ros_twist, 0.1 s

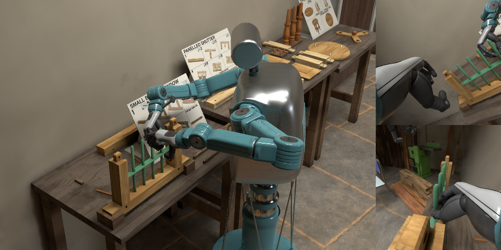R 430 139 210, -52 32 -79, 54 84 -2, 5, tips 15 37 124, 24 56 125, 7 57 125. L 362 402 352, 41 -11 -91, -87 23 -42, 28, tips 16 -17 107, 16 -77 107, 6 -44 74. Base. Camera -87 1843 1387, 20 -83 -52, -97 -23 0

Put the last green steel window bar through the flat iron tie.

right_twist: {linear: {x: 0.000, y: 0.002, z: 0.004}, angular: {x: 0.00, y: 0.00, z: 0.00}}
right_gripper: {position: 0.008}
right_thumb: {thumb_x: 0.000, thumb_y: 0.000, thumb_z: 0.000}
right_index: {index_x: 0.003, index_y: 0.012, index_z: 0.003}
right_middle: {middle_x: -0.002, middle_y: 0.012, middle_z: 0.002}
left_twist: {linear: {x: 0.000, y: 0.000, z: 0.000}, angular: {x: 0.00, y: 0.00, z: 0.00}}
left_gripper: {position: 0.028}
left_thumb: {thumb_x: 0.000, thumb_y: 0.000, thumb_z: 0.000}
left_index: {index_x: 0.000, index_y: 0.000, index_z: 0.000}
left_middle: {middle_x: 0.000, middle_y: 0.000, middle_z: 0.000}
cmd_vel: {linear: {x: 0.000, y: 0.000}, angular: {z: 0.00}}
